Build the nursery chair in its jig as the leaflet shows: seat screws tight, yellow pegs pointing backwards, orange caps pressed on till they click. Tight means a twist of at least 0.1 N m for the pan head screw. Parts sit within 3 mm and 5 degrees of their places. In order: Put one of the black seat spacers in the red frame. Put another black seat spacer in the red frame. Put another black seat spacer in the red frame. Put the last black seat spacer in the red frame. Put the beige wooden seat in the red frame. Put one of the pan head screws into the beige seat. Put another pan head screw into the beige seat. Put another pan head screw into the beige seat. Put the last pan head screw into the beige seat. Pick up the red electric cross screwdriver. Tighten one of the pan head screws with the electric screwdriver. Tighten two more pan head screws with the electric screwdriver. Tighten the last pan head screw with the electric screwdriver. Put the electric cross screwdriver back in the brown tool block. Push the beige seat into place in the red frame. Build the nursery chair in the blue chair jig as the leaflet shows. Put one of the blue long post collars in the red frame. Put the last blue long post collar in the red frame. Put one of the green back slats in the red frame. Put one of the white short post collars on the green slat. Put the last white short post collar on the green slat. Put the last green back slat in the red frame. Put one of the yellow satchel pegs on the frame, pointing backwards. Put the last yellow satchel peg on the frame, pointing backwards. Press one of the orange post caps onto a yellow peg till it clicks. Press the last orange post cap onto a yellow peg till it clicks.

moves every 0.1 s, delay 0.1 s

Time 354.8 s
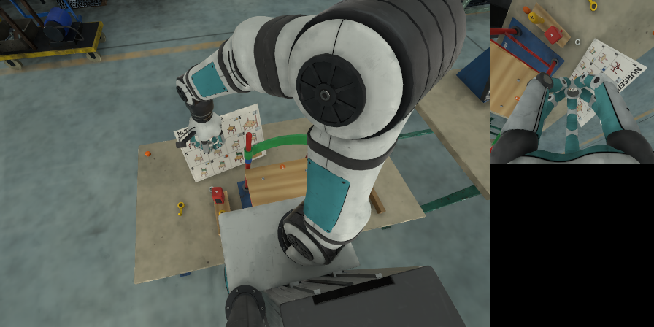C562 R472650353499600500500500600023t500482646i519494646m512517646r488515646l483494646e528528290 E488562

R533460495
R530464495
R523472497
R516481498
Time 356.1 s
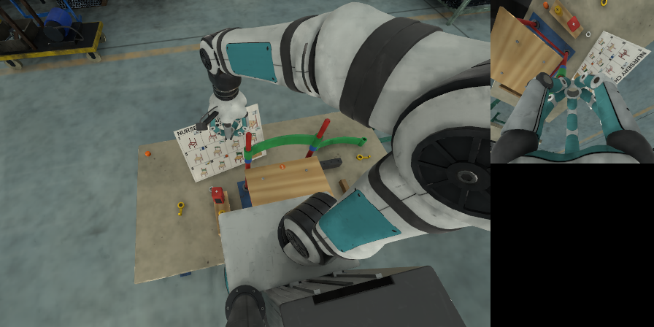C562 R489628350500600500500500600023t500482646i519494646m512516646r489516646l483494646e543526273 E488562

hold
hold
B500496500
B500484500
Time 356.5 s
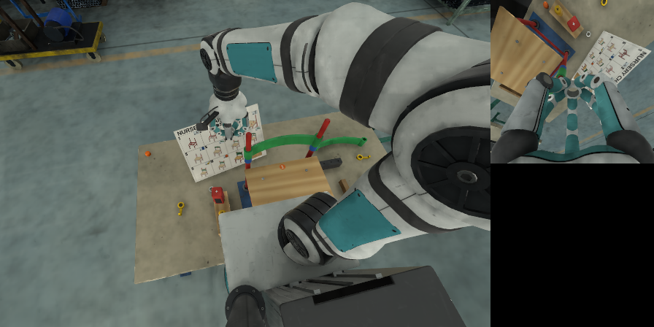C562 R489628350500600500500500600023t500482646i519494646m512516646r489516646l483494646e543526273 E488562

B501470500
B501464500
B501470500
B501485500
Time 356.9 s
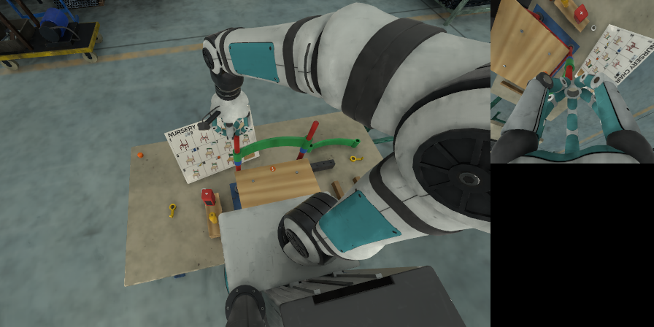C562 R490628350500600500500500600023t500482646i519494646m512516646r489516646l483494646e540526272 E488562

hold
hold
hold
hold
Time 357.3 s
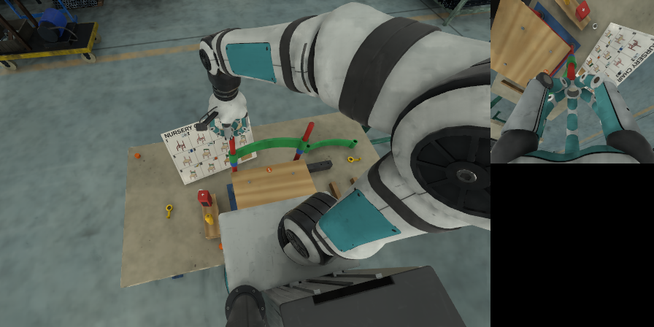C562 R489629350500600500500500600023t500482646i519494646m512516646r489516646l483494646e543526273 E488562

hold
hold
hold
hold
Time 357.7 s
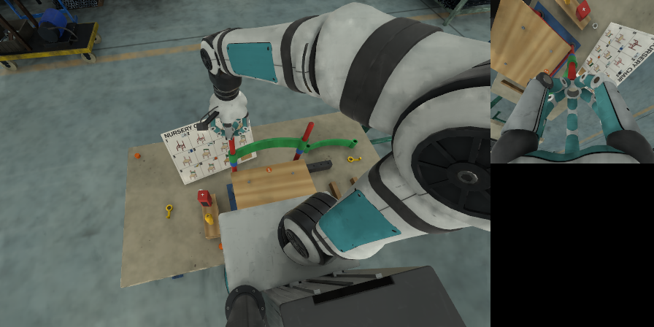C562 R489628350500600500500500600023t500482646i519494646m512516646r489516646l483494646e542526273 E488562

hold
R502504499
R503508498
R502508499
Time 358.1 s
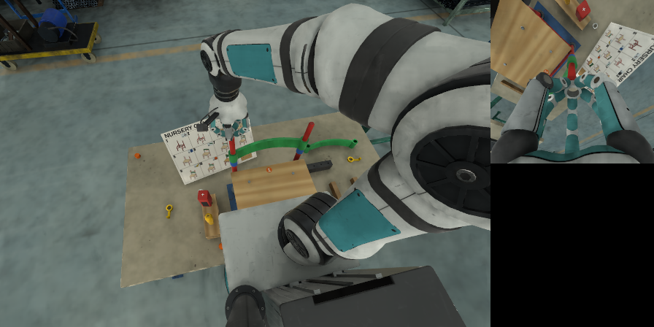C562 R489630350500600500500500600023t500482646i519494646m512516646r489516646l483494646e542526273 E488562

R502507499
R501507500
R501508500
R502511500
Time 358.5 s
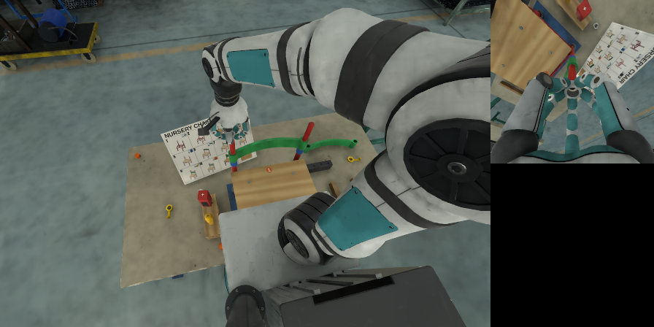C562 R489633350500600500500500600023t500482646i519494646m512516646r489516646l483494646e542526274 E488562

R502515500
R501521499
R501526499t500509496m491487492r508488492l514505492
R501529500
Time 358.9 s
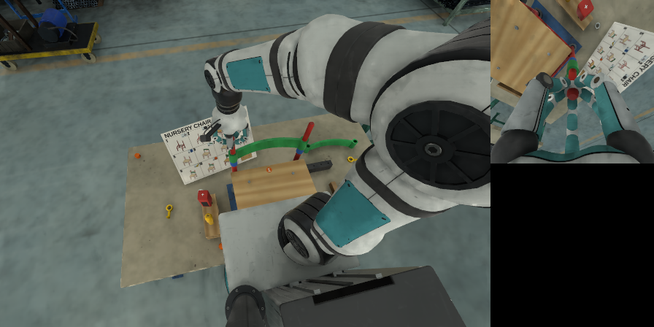C562 R490641350500600500500500600023t500482646i518494646m512516646r489516646l483494646e540526277 E488562

R501529500
R501524500
R501518499
R501514499
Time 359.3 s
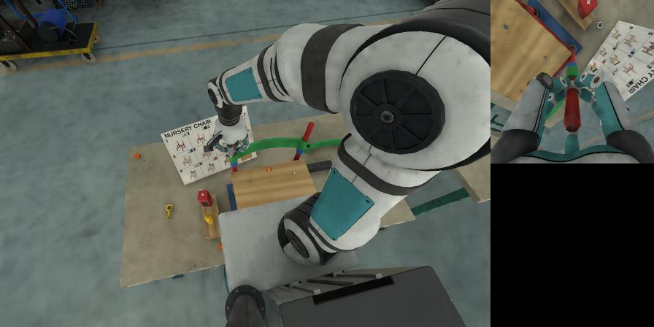C562 R490653350500600500500500600023t500481646i518494646m512516646r488515646l483494646e535527283 E488562

R501510500
R501505500
hold
hold
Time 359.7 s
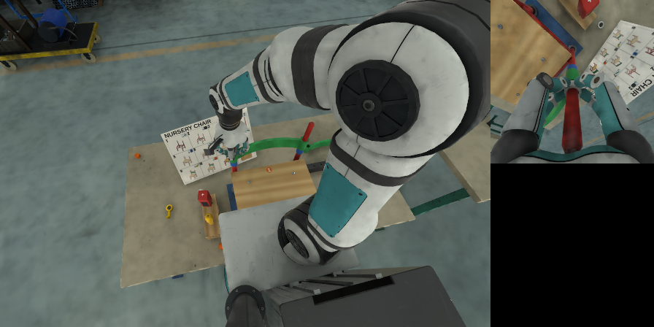C562 R490657350500600500500500600023t500482646i518494646m512516646r488515646l483494646e533527286 E488562

Rt500505497i492503496m495493496r505494496l508502496
Rt500499500i499500500m500499500r500499500l501500500
Ri501500500m500501500r500501500l499500500
Rm501501500r500501500
Rt500499499i501500499r500501499l499500499
Rt500499500m501501500
Rt500495500i505498500m503504500r497504500l495498500
R502500499t500491500i508498500m505507500r494508500l490497500
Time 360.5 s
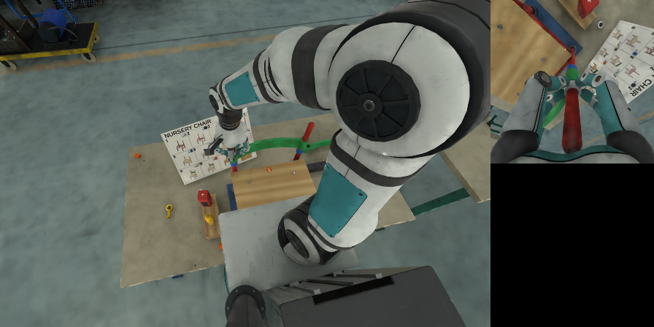C562 R490657350500600500500500600028t500479646i521493646m513518647r487517646l480493646e533527286 E488562

Rt500491500i509497501m505507500l490497500
Ri506498500m503504500r497505500l494498500
R501499500
Ri501500500r500501501
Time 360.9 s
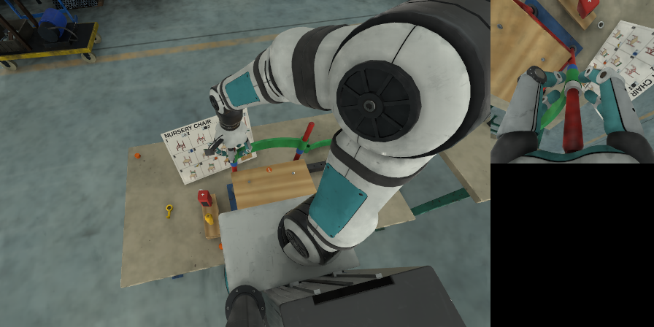C562 R490657350500600500500500600045t500470646i529490646m518525646r482525646l471490646e533527286 E488562

R501494500
R501486499
R501473499
R502460499
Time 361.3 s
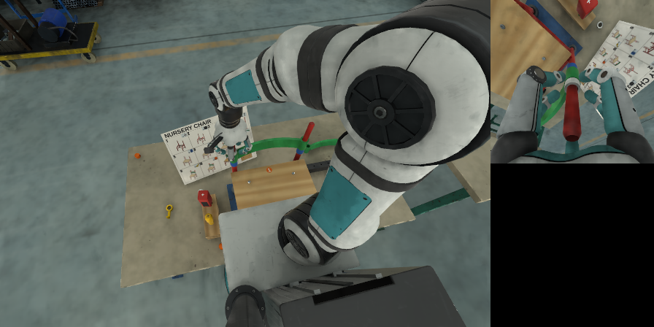C562 R490653350500600500500500600046t500469647i530490646m518525646r482526647l471490646e535527284 E488562

R502452500
R501451500
R499458499
R496469499
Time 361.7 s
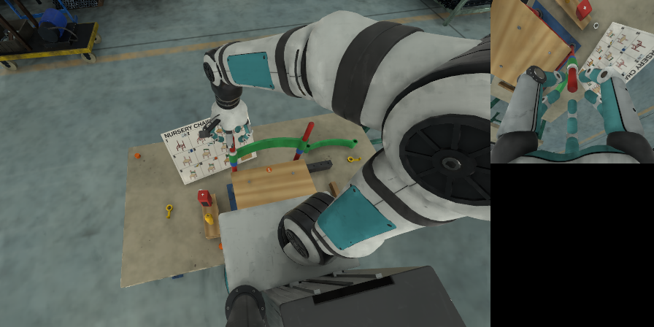C562 R489633350500600501500499600046t500469647i530490646m518525646r482525647l471490646e541526275 E488562

R488482498
R476494497
R468509496t500499500i501500500m501501500l499500500
R465525498
